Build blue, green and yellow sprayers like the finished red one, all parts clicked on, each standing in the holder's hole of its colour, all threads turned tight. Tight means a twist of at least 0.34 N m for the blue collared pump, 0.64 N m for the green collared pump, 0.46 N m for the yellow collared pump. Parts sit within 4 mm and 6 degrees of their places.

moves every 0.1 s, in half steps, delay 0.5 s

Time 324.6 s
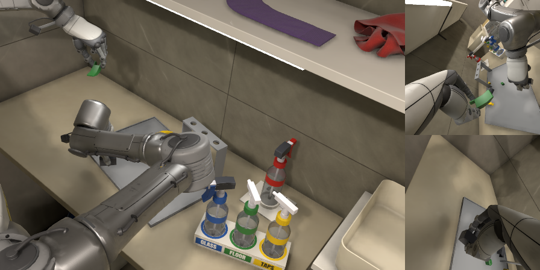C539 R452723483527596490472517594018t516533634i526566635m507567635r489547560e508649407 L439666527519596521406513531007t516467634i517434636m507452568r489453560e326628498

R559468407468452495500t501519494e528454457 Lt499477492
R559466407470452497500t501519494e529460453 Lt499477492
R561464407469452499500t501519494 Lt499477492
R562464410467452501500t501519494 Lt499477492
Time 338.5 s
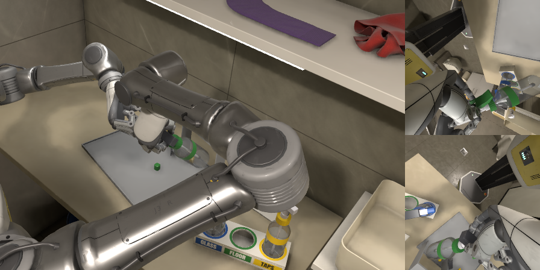C539 R495667447527571564445567449017t515532634i526565635m507565635r489547560e533600354 L485670459591506460535436568006t516465634i517434636m507452568r489453560e372681507

Rt502531488 L508492500512518511500t503470488
Rt502531488 L511490498517524516500t503470488
Rt502531488 L511492496517526516500t503470488
Rt502531488 L508494494512518511500t503470488
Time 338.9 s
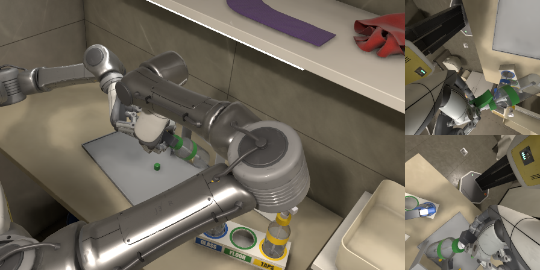C539 R495667447527572564445567449017t515532634i526565635m507565634r489547560e533600354 L486669459591506460534436569006t516465634i517434636m507452568r489453560e374681507

Rt502531488 L502498492505508505500t503470488
Rt502531488 Lt503470488
Rt502531488 Lt503470488
Rt502531488 Lt503470488
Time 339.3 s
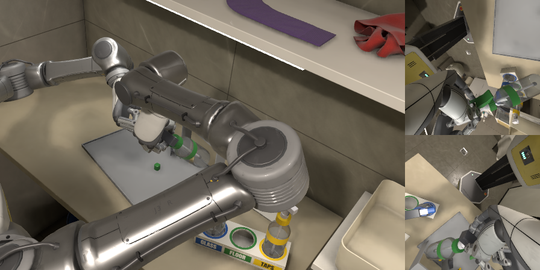C539 R495667447528571564445567450017t515532634i526565635m507565634r489547560e533600354 L487669459586515451546434560006t516465634i517433636m507452568r489453560e381676509

Rt502531488 Lt503470488
Rt502531488 Lt503470488
Rt502531488 Lt503470488
Rt502533487i497484494m499485493 Lt503468486i506534483
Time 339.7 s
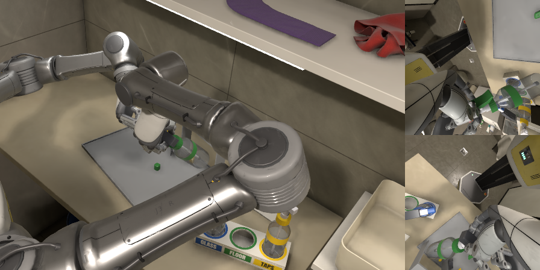C539 R495667447527571564445567450017t515532634i526565635m507565634r489547560e533600354 L488669458580522445554434552007t516465634i517434636m507452568r489453560e386672510

Rt503534486m499485492 L499498496t504466485i507536482
Rt503534486i497483493 L501498494t504466485
Rt503534486 L504496491t504466485
Rt503534486 L507496489t504466485
R499498498t503534486 L507498487502498500500t504466485
R496498501t503535486 L507498487t504466485
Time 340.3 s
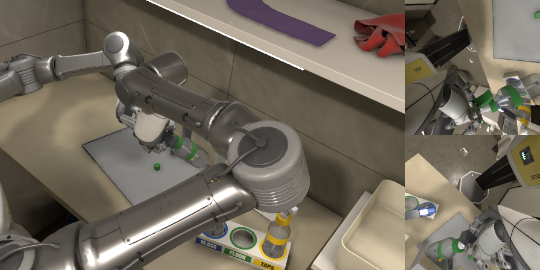C539 R495667447527572564445567449017t515532634i525565635m507565634r489547560e533600354 L488669458580522445554434552006t516466634i517434636m507452568r489453560e386672510

R493498503502498500500t503535486 L507498487501498502500t504466485
R491498504t502534486 L509496486t504466485
R490498506t502534486 L510496484500502500500t504466485
R490498506t502534486 L509498486499504498500t503466485
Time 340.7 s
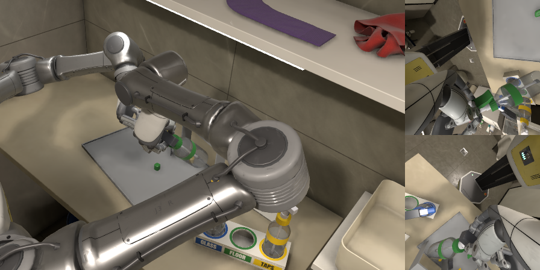C539 R495667447527571564445567449017t515532634i525564635m507565634r489547560e533600354 L489668457580522445554434552006t516466634i517434636m507452568r489453560e387672510

R488498507t504535485i497484494m499485493 L511498486497506495500t504466485
R488500509t504535485 L512498484495506495500t504466485
R488500509504496501500t504535486 L512496482497502497500t504466485
R488500509t504534486 L512494482500498500500t504466485
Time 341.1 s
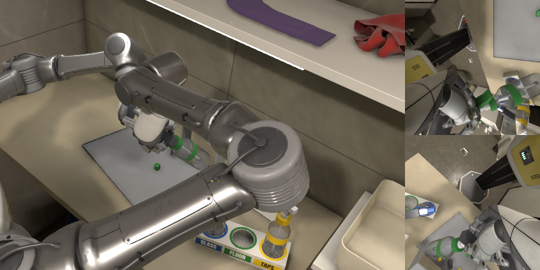C539 R495667447527571564445567449017t515532634i525564635m507565634r489547560e533600355 L490669456581524446554434552006t516465634i517434636m507452568r489453560e388671510

Rt504534486 Lt504466485
Rt504534486 Lt504466485
Rt504534486 Lt504466485
Rt504534486 Lt504466485
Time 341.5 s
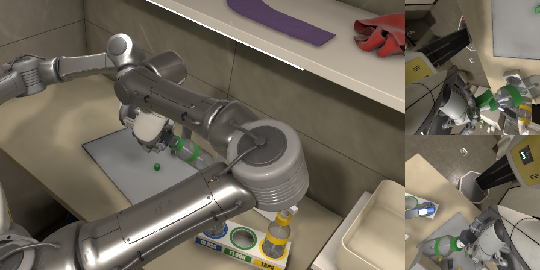C539 R495667447528572564445567450017t516532634i525565635m508565634r489547560e533600355 L490669456580521444554434552006t516465634i517434636m507452568r489453560e389673509

Rt504534486 Lt504466485
Rt504534486 Lt504466485
Rt504534486i498484494m497485493 Lt504467486i507535483
R493500504502498500500t504533486i498485494 L508494485t504468486
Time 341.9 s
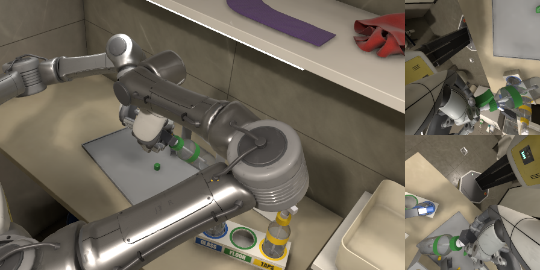C539 R494667447527571565445567450017t516532634i525565635m508566634r489547560e533600355 L491669455580522445554434552006t516465634i517434636m507452568r489453560e389672509

R498500501500500500500t504532487m498486493 L505496489500500498500t504468487i507534484
R500500500t503532488m499486494 L504496491t503469487
R500500498t503531488i497486495 L501496494500500500500t503469487i506533485
R501500496t503531488 L499496498t503469487
R501500494500500500500t503531488 L496496499t503469487
Rt503531488 L496498499502500500500t504469487
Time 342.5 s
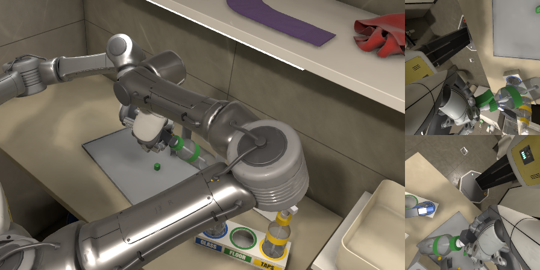C539 R494667447527571565445567450017t516532634i526565635m507566635r489547560e533600355 L491669455580522445554434552006t516465634i517434636m507452568r489453560e389672509

R501500494t503531488 L496498499t503469488
Rt503531488 Lt503469488
Rt503531488 Lt504469487
Rt503531488 Lt504469487i506532485
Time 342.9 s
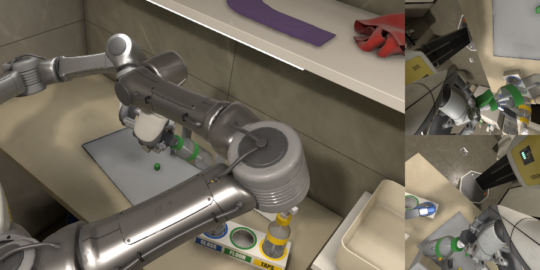C539 R495667447527571565445567450017t516532634i526565635m506566635r489547560e534600354 L490669455580522445554434552006t516465634i517434636m507452568r489453560e389672509

Rt503530488 Lt504469487
Rt503530488 Lt504469487i506532485
Rt503531488 Lt504469487
Rt503531488 Lt503473490i505528489
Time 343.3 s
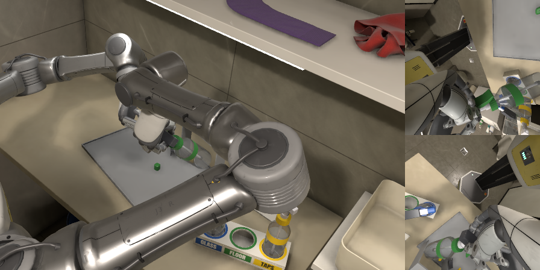C539 R495667447527571565445567450017t516532634i525565635m506566635r489547560e534601354 L490669455580522445554434552007t516466634i517434636m507452568r489453560e389672509

Rt503530488 Lt501488497i502512497
Rt503530488 Lt500501500i499500500
Rt503530488 Li499500500
R501498496t503530488 Li500500499
Rt503530488 Lt500500499i500500499
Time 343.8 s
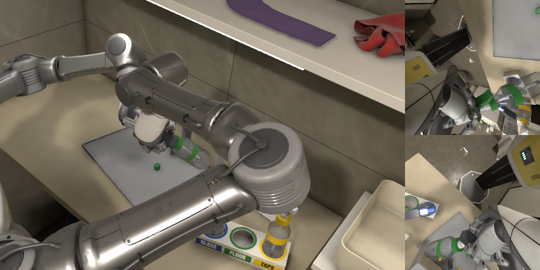C539 R495667447527571565445567450017t516532634i525565635m506566635r489547560e534601354 L490669455580522445554434552007t516466634i517434636m507452568r489453560e389672509

Rt502530488 L498498500t500502500i500499499
Rt502530488 Lt499506499i500495499m500500502r500501502
Rt502530488 L499498498t499508500i500491499m500501505r500502506
Rt502530488 Lt499505500i500494500m500501504r500503507
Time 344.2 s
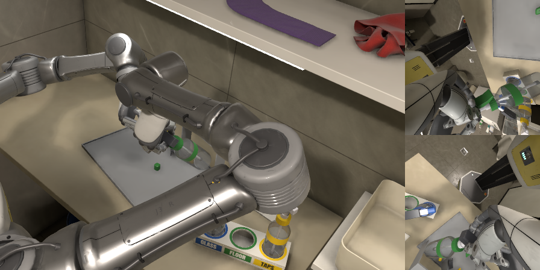C539 R495667447527571565445567450017t516532634i525565635m506566635r489547560e534601354 L490669456580522445554434552010t516467634i516431637m507452568r489453560e388672509

Rt502530489 L499498498m500502508r500502507
Rt502530489 L486496509i500501500m499500507r500501505
Rt502530489 L466494523t500499500i500501500m499500507r500500504
Rt502530488 L451494536497492503500i500501500m500500502
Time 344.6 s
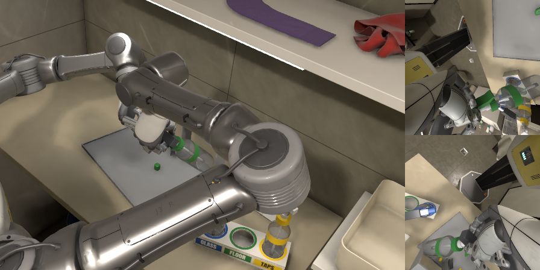C539 R496667447527571564445567450017t516532634i525565635m506566635r489547560e534601354 L490669456580522445554434552013t515470634i516429636m507452568r489453560e388672509

Rt502530488 L440494546491484510500i500501500m500500502r500500501
Rt502530488 L448504546485470521500
Rt502530488 L466518541480458532500
Rt502530488 L486528536477450538500
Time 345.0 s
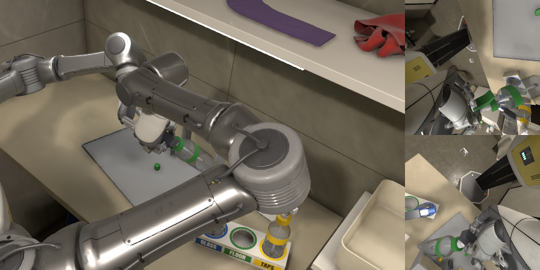C539 R496667447527571564445567450017t516532634i525565635m506566635r489547560e534601354 L489668457580522445554434552020t514475634i516423635m507454577r489456569e387672510

Rt502530488 L496534534474448539500
Rt502530489 L501542533474448539500
Rt502530489 L505544532477448538500
Rt502530488 L510546529477448538500
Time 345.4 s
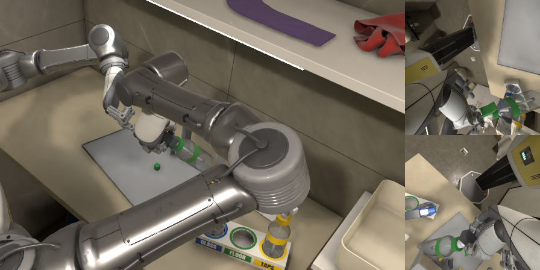C539 R495667447527571564445567450017t516532634i525565635m506566635r489547560e534601354 L478668466585526454552441562019t515474634i516424635m507454580r489456571e373670511

Rt502530488 L512548529477448538500
Rt502530488 L516550528476448540500
Rt501530488 L520552529474448539500
Rt501530488 L520554527477448538500
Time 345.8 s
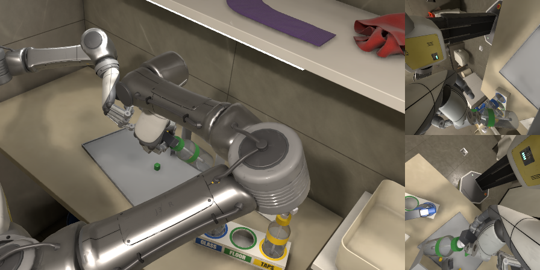C539 R496667447527571564445567450017t516532634i525565635m506566635r489547560e534601354 L477677476587545480537468587019t515474634i516424635m507453580r489456571e364667511

Rt501530488 L520558527477448538500
Rt501530488 L523558526477448538500
Rt501530489 L525560526477448538500
Rt501530489 L525564526477448538500
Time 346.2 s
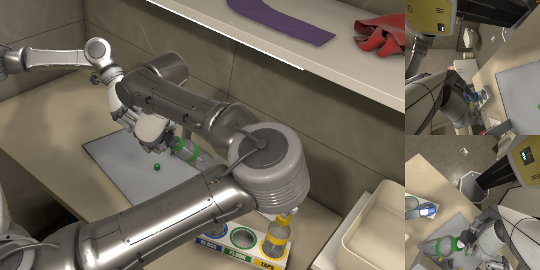C539 R495667447528571564445567450017t516532634i525565635m506566635r489547560e534601354 L479688484574567502506491599019t515474634i516424635m507453580r489456571e363665511

Rt501530488 L525566524477448538500
Rt501530488 L524570522477448538500
Rt501530488 L520572519477448538500
Rt501530488 L516560512483458531500
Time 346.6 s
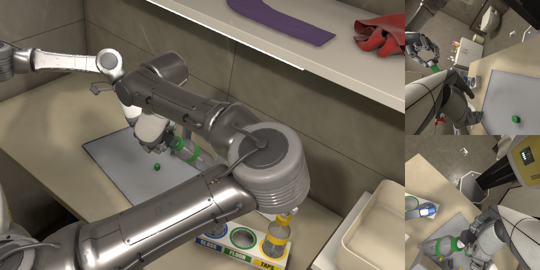C539 R495667447528571564445567450017t516532634i525565635m506566635r489547560e534601354 L483702491549586512469505595019t515474634i516424635m507453580r489456571e369663512

Rt501530488 L509544506489470520500
Rt501530488 L504524501493484511500
Rt501530489
Rt501530489
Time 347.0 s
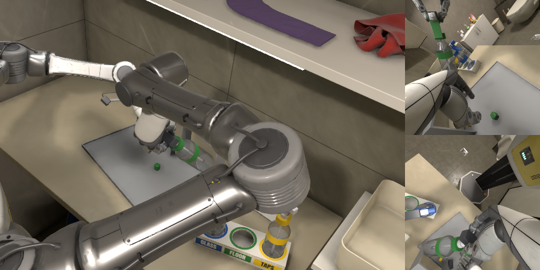C539 R496667447528571564445567450017t516532634i525565635m506566635r489547560e534601354 L487717497518598508434507575019t515474634i516424635m507453580r489456571e379664512

Rt501530488
Rt501530488
Rt501530488
Rt501530488 L499500496
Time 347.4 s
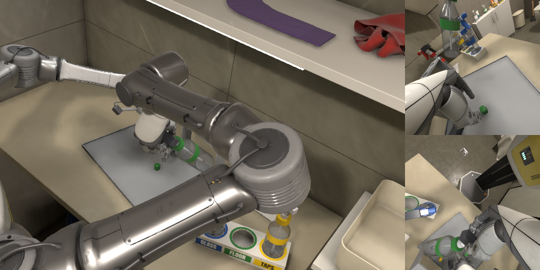C539 R496667447528571564445567450017t516532634i525565635m506566635r489547560e534601354 L488728499500600500418501557019t515474634i516424635m507453580r489456571e385665511

Rt500530488 L499512496
Rt500530488 L499526496502502500500
Rt500530488 L499534498
Rt500530488 L499534498502502500500
Rt500530488 L499530496
Rt500530488 L501526496
